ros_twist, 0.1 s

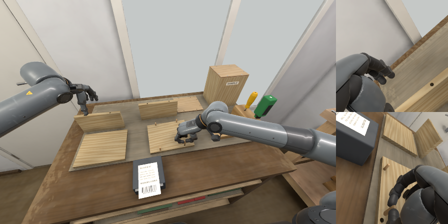R 456 -136 65, 0 0 -100, 30 95 0, 0, tips 16 37 107, 25 54 109, 6 45 64, -14 43 56. L 623 290 207, 0 0 -100, -100 5 0, 85, tips 17 4 124, 28 -97 125, 6 -98 124, -17 -97 121. Base. Head -8 43. Camera 133 -11 574, 73 -10 -68, -14 -99 0

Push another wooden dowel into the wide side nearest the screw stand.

right_twist: {linear: {x: -0.001, y: 0.001, z: -0.006}, angular: {x: 0.00, y: 0.00, z: 0.00}}
right_gripper: {position: 0.000}
right_thumb: {thumb_x: 0.000, thumb_y: 0.000, thumb_z: 0.000}
right_index: {index_x: 0.000, index_y: 0.000, index_z: 0.000}
right_middle: {middle_x: 0.000, middle_y: 0.000, middle_z: 0.000}
right_ring: {ring_x: 0.000, ring_y: 0.000, ring_z: 0.000}
left_twist: {linear: {x: 0.000, y: 0.000, z: 0.000}, angular: {x: 0.00, y: 0.00, z: 0.00}}
left_gripper: {position: 0.085}
left_thumb: {thumb_x: 0.000, thumb_y: 0.000, thumb_z: 0.000}
left_index: {index_x: 0.000, index_y: 0.000, index_z: 0.000}
left_middle: {middle_x: 0.000, middle_y: 0.000, middle_z: 0.000}
left_ring: {ring_x: 0.000, ring_y: 0.000, ring_z: 0.000}
cmd_vel: {linear: {x: 0.000, y: 0.000}, angular: {z: 0.00}}
head: {pan: 0.00, tilt: 0.00}
